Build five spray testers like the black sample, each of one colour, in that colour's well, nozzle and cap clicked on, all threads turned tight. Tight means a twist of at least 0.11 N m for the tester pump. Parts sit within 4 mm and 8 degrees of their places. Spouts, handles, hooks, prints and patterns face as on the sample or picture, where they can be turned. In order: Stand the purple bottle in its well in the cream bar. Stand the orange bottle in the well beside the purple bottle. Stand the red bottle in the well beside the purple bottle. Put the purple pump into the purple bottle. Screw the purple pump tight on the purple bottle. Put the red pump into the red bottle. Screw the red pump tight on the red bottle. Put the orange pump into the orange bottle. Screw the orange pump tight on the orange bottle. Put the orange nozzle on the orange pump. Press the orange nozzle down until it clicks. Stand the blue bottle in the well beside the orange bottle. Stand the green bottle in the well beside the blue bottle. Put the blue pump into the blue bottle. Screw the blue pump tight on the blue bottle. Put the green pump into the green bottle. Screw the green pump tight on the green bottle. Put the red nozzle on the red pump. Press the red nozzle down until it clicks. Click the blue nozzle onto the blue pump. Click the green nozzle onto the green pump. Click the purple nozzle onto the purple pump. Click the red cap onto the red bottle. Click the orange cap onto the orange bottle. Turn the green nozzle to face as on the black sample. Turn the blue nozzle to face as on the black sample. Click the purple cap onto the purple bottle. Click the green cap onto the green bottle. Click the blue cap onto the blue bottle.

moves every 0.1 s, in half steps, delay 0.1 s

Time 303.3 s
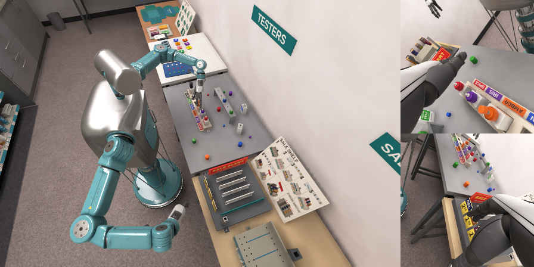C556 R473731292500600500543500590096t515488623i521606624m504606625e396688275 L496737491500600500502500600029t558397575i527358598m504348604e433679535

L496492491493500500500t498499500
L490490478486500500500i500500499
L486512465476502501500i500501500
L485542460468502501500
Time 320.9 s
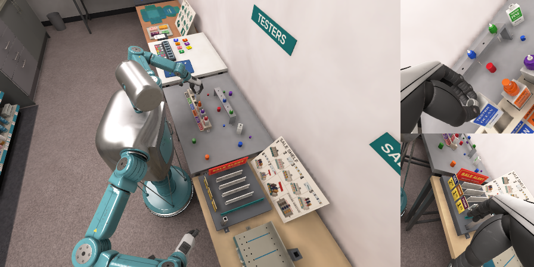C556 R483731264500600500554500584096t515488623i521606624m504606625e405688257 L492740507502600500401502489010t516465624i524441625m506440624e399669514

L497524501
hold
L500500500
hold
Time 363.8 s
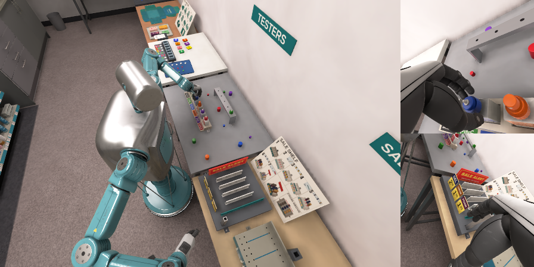C556 R483731264500600500554500584096t515488623i521606624m504606625e405687257 L491753507500600500452500412036t515479625i524428625m507428625e420677521

L498500499501476503500
L500500500
L500500500500500500500
hold
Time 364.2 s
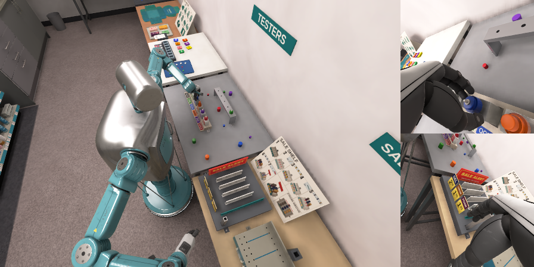C556 R483731264500600500554500584096t515488623i521606624m504606625e405687257 L491752507500600500475500403036t515479625i524428625m507428625e429677522

hold
hold
Le496504500
Le493516496
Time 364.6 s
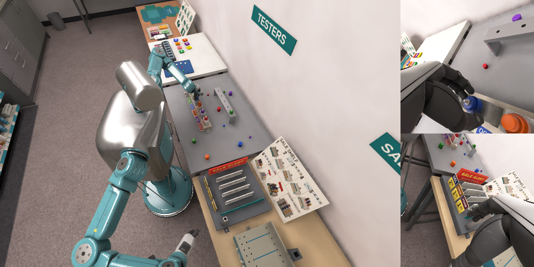C556 R483731264500600500554500584096t515488623i521606624m504606625e405687257 L490752507500600501475501403036t515479625i524428625m507428625e429677522

Le488520497
Le488520497
L500502500e485522498
Le484530495
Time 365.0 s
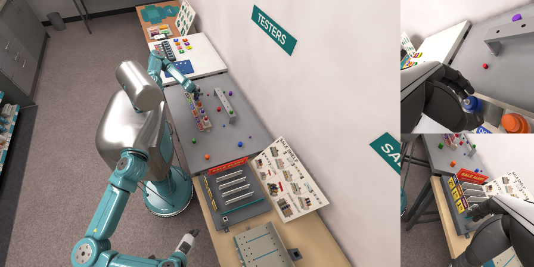C556 R483731264500600500554500584096t515488623i521606624m504606625e405687257 L490752507500600501475501403036t515479625i524428625m507428625e427681522

Le484528495
hold
hold
hold
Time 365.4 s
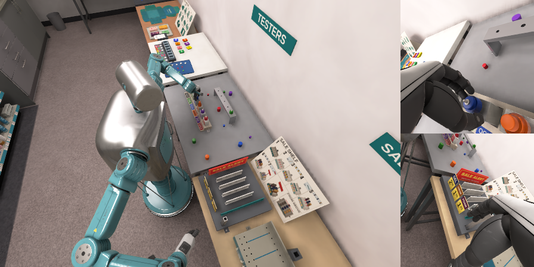C556 R483731264500600500554500584096t515488623i521606624m504606625e405687257 L491753507500600500474500403036t515479625i524428625m507428625e425686521

L500500500500502500500t500496500i500502500m500503500
L500500500500504500500t500494500i500505500m500505500
L500500500500506500500t500494500e496496500
L500500500500506500500t500495500i500505500m500505500e493490503
L500500500500508500500t500495500i500505500m500505500e494490501
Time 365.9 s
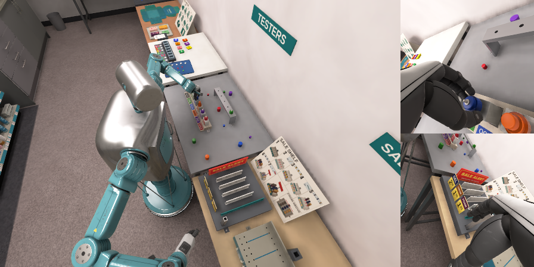C556 R483731264500600500554500584096t515488623i521606624m504606625e405687257 L491753507500600501472500404027t515474625i524432625m507432625e424685521

L500500500500510500500t500495500i500505500m500505500e490492501
L500500500500520500500t499500500i500505500m500501500e479490499
L500500500500536500500t500494498i499502499m500502499e463486495
L500502500498568499500t501487496i499504499m500505498e434468489
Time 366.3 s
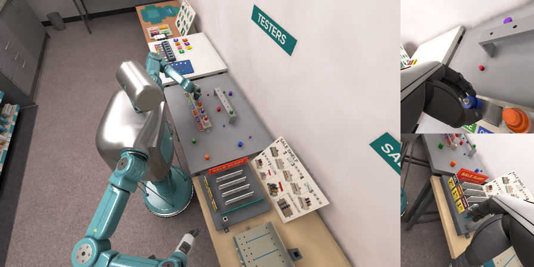C556 R483731264500600500554500584096t515488623i521606624m504606625e405687257 L491753507500600500463500407022t515472625i524436626m507436626e422683521

L500502500497596501500t502481494i499506498m499507497
L497502501499610502500i499507498m499508497
L500502500500608500500i499509497m499509497
L500500500499584497500t501484495
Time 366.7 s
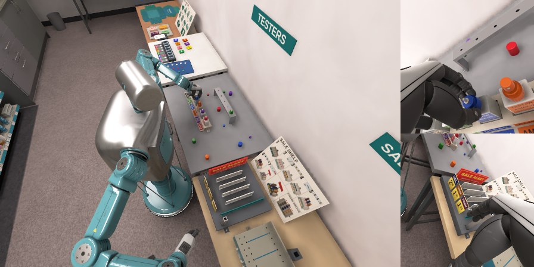C556 R483731264500600500554500584096t515488623i521606624m504606625e405687257 L490753507499600500416499446019t516470624i524435625m506436625e407675517

L502498501499556497500m500508497
L500498500498542499500
L500500500500540500500
L500500500500538500500
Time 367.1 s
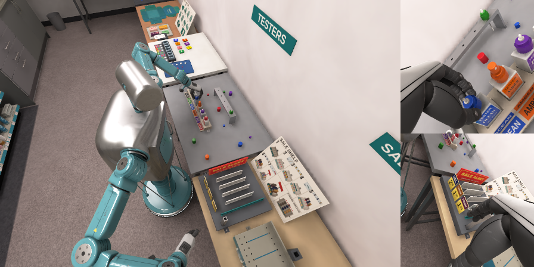C556 R483731264500600500554500584096t515488623i521606624m504606625e405687257 L490753507500600500400500493019t516470624i524436625m506437625e407664517

L500500500500532500500
L500500500500524500500
L500502500500516500500
L497500505500512500500
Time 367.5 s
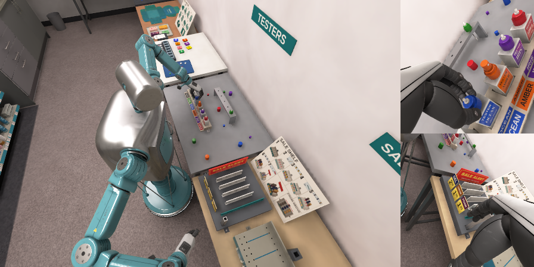C556 R483731264500600500554500584096t515488623i521606624m504606625e405687257 L491753507500600500401500516019t516470624i524436625m506437625e418653518

L497498505502512501500e570446490
L501502498500512500500e578454488
L500504496500514500500
L499502497499514502500
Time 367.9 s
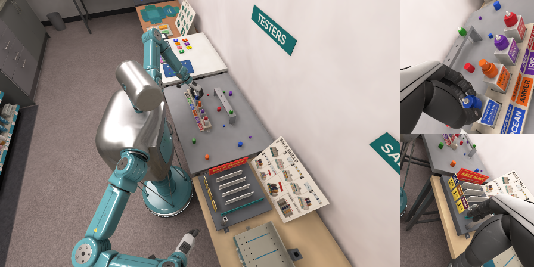C556 R483731264500600500554500584096t515488623i521606624m504606625e405687257 L491753508500600501403500525019t516470624i524436625m506437625e432643517

L498500499499514502500
L497500501500512500500
L498500499500512500500e513498499
L498500499500514500500
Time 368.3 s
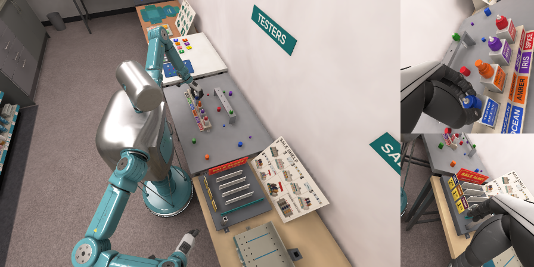C556 R483731264500600500554500584096t515488623i521606624m504606625e405687257 L491753507500600500406500535019t516470624i524436625m506437625e440640515

L500502500500514500500t500483495i498508498
L500500500500512500500e514500497
L500500500500512500500
L500500500500514500500
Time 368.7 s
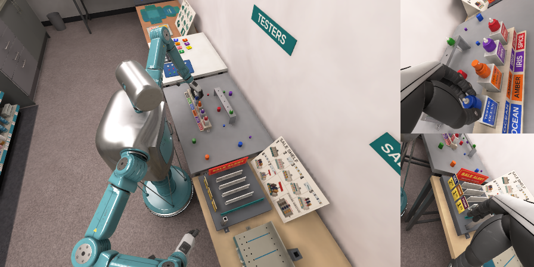C556 R483731264500600500554500584096t515488623i521606624m504606625e405687257 L491753507500600500410500544019t516470624i524436625m506437625e443640515

L501500503500524500500
L502500501500558500500
L500500500500592500500
L498502499501608503500
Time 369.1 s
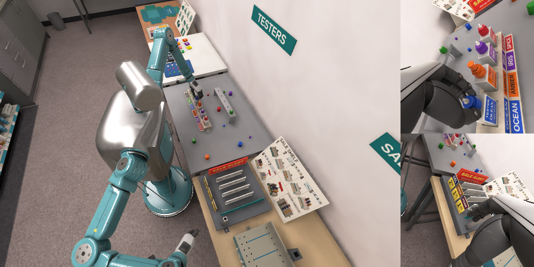C556 R483731264500600500554500584096t515488623i521606624m504606625e405687257 L491753507501600500423500564019t515470624i524436625m506437625e450640513

L498502499501612503500
L498500499499614502500e572524479
L500500500500612500500
L500500500500606500500
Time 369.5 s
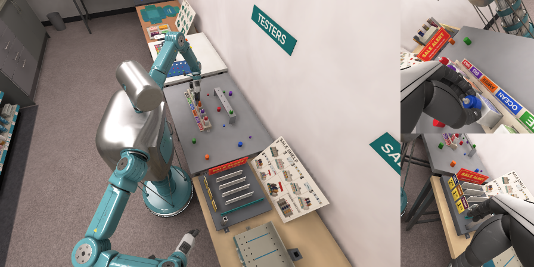C556 R483731264500600500554500584096t515488623i521606624m504606625e405687257 L491753507500600500494500600019t515470624i524436625m506437625e466644510

L500500500500594500500
L500500500500564500500e540502473
L500500500500534500500
hold
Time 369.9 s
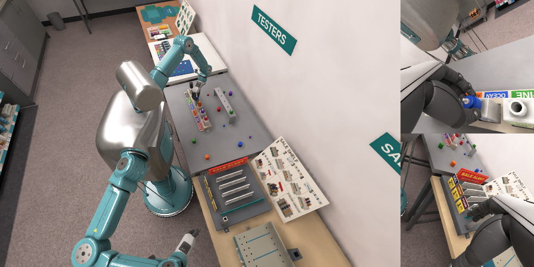C556 R483731264500600500554500584096t515488623i521606624m504606625e405687257 L491753507500600500557500582019t515470624i524436625m506437625e476646504

L499500502500502500500
hold
hold
L498500499t499484495
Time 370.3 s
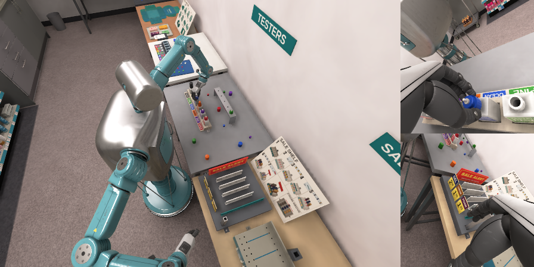C556 R483731264500600500554500584096t515488623i521606624m504606625e405687257 L491753507500600500561500579019t515470624i524436625m506437625e478646503

Le477504518
Le455516538
Le444524545
Le443528542
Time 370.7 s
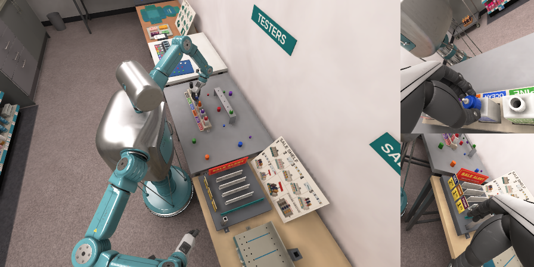C556 R483731264500600500554500584096t515488623i521606624m504606625e405687257 L490753507500600500561500579019t514470624i524436625m506436625e473648507

Le445534539
Le447542535
Le447548533
Lt501489497i499506498m500506498e452550527
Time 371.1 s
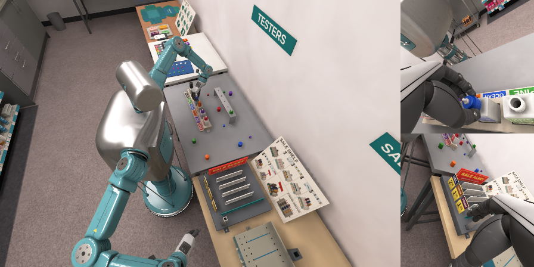C556 R483731264500600500554500584096t515488623i521606624m504606625e405687257 L491753507500600500561500579019t514470624i524436625m506436625e461655516

L500500500500498500500t500497499i500502499m500502499e468540518
L500500500502496501500t500501500i500499500m500499500e478524510
L501500498500492500500t500501500i500498500m500498500e488510504
L500500500500486500500t500501500i500498500m500498500e488508504
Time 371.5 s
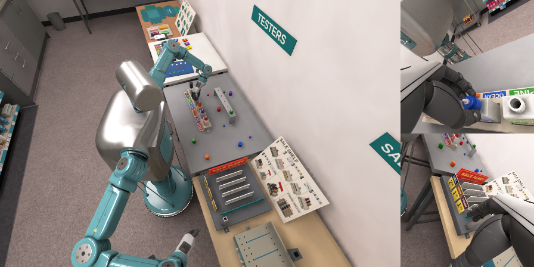C556 R483731264500600500554500584096t515488623i521606624m504606625e405687257 L491753507500600500559500580022t514472624i524435625m506435625e453663520

L500500500500468500500t500502500i500497500m500498500
Re500500500 L500500500500450500500t500506500i500494500m500494500e471492505
L499500497500430500500t501506500
L500498500500416500500t501504500
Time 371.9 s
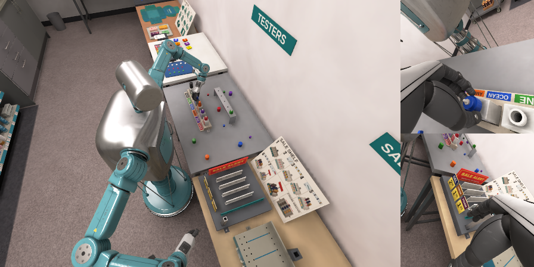C556 R483731264500600500554500584096t515488623i521606624m504606625e405687257 L491753507500600500535500594030t514475624i524430625m506431625e449664521

L500498500500404500500
L499500502500394500500
L498502503500386500500
L498502503500382500500
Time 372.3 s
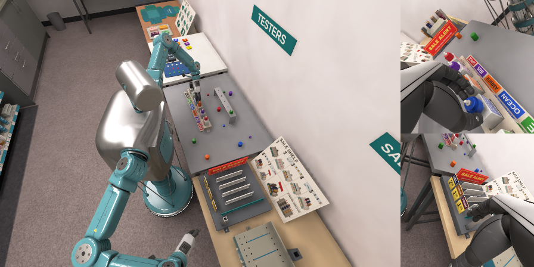C556 R483731264500600500554500584096t515488623i521606624m504606625e405687257 L491753507500600500463500593035t515478624i524428625m506428625e443652519

L497500501502388501500
L497500501502402501500
L497502501500414500500
L499502502500416500500
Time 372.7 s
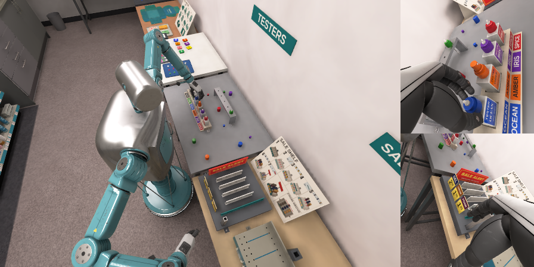C556 R483731264500600500554500584096t515488623i521606624m504606625e405687257 L491753507499600500408499539035t515478624i524428625m506428625e432645518

L499500502502416501500e427544504
L500500500503416499500e453546504
L503498502504404498500
L503498502501390498500
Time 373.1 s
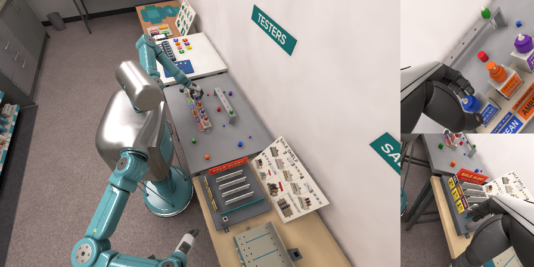C556 R483731264500600500554500584096t515488623i521606624m504606625e405687257 L490753507499600500403499477035t515478624i524428625m506428625e418654518

L501498503500384500500m501500500
L501500503502384501500
L501500503503402502500
L500500500502428501500
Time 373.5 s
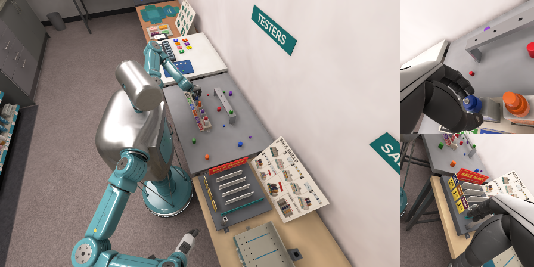C556 R483731264500600500554500584096t515488623i521606624m504606625e405687257 L490753507500600499451499413035t515478624i524428625m507428625e425666522

L500500500502460501500
hold
L502500501502498501500
hold
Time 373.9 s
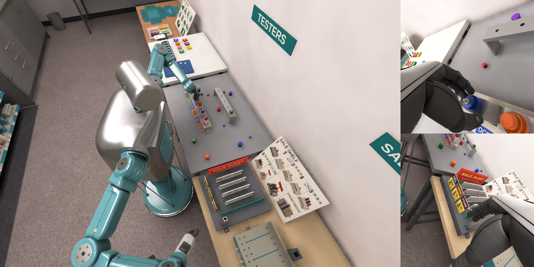C556 R483731264500600500554500584096t515488623i521606624m504606625e405687257 L490753507500600500474500403035t515478624i524428625m507428625e433671523

L500500500500500500500
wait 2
Re500498500 Le491510499
hold
Re499500502 Le488516500
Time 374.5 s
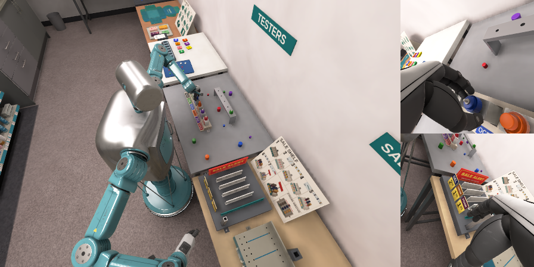C556 R483731264500600500554500584096t515488623i521606624m504606625e405687257 L490753507499600500474500403035t515478624i524428625m507428625e433672523

L499500502
Re500498500 Le491516499
Re500498500 Le488518500
Re502508501 Le488520497
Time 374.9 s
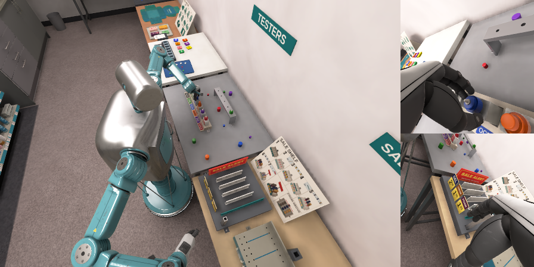C556 R483731264500600500554500584096t515488623i521606624m504606625e405687257 L490753507499600500475500403035t515478624i524428625m507428625e431675522

L500500500e488518497
Le488520497
Le485522498
Le489524495
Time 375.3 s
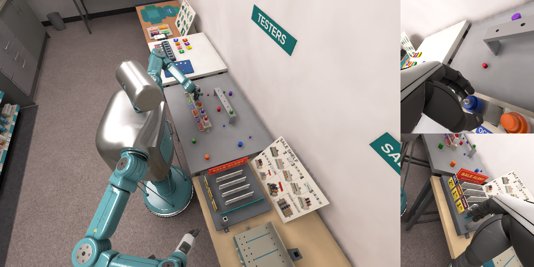C556 R483731264500600500554500584096t515488623i521606624m504606625e405688257 L490753507500600500474500403035t515478624i524428625m507428625e428679522

Le484528495
Le483530494
hold
hold
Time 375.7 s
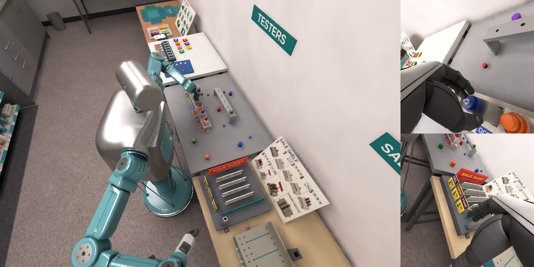C556 R483731264500600500554500584096t515488623i521606624m504606625e405688257 L490753507499600500474500403035t515478624i524428625m507428625e425685521

Lm500501500
L500500500500502500500t501495500i500504500m500505500
L500500500500504500500
L500500500500506500500i500504500m500505500e494494501
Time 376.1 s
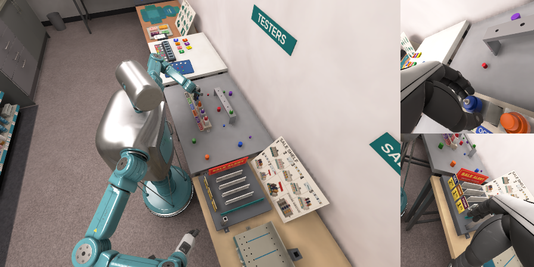C556 R483731264500600500554500584096t515488623i521606624m504606625e405687257 L490753507499600500474500404031t515476624i524430625m507431625e425685521

L500500500500506500500t500496500i500504500m500505500e496490502
L500500500500508500500t500496500i500504500m500505500e494490501
L500500500500510500500t500499500i500504500m500505500e490492501
L500500500500520500500t500501500i500505500m500500499e478494498
